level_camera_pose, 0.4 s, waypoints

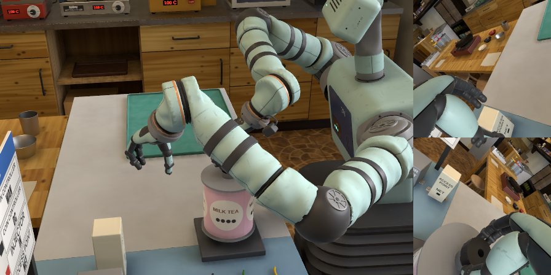R 43 557 947, 0 100 0, -97 0 26, 38, tips 14 14 105, 18 64 105, 4 65 105. L -109 496 835, 8 99 15, 89 0 -46, 50, tips 13 -8 105, 18 -70 106, 4 -70 106. Base. Camera 776, -1 46 89, 100 1 0
R511639487500600500403500526038t500500500i500500500m500500500 L473624459508599515589500454050t500500500i500500500m500500500 B500500500

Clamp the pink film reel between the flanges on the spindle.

R511639488500600501406500467044t500497500i500504500m500505500
